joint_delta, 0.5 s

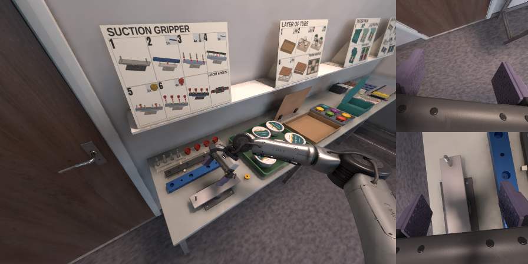R joints 75 61 -82 108 -61 60 -60, 480 -211 150, -5 70 -71, 100 8 0, 94. L joints 66 122 -40 137 -73 63 0, 293 457 370, 62 -4 -79, -34 -91 -22, 94. Torso joints 333. Base. Head -24 42. Camera 236 -34 639, 68 -30 -67, -41 -91 0

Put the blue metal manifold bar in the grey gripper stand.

R531453522414526561486500 B500500500 E500500
